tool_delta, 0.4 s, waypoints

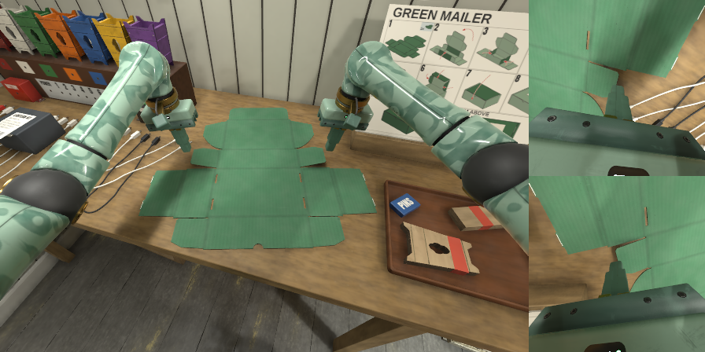R 175 406 463, -13 99 0, -99 -13 -1, 0. L -207 406 458, 12 99 0, -99 12 -2, 0. Base. Head 0 49. Camera 467, 0 75 66, 100 0 0

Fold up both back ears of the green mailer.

R500478520490500500500 L501523520510500500501 B500500500
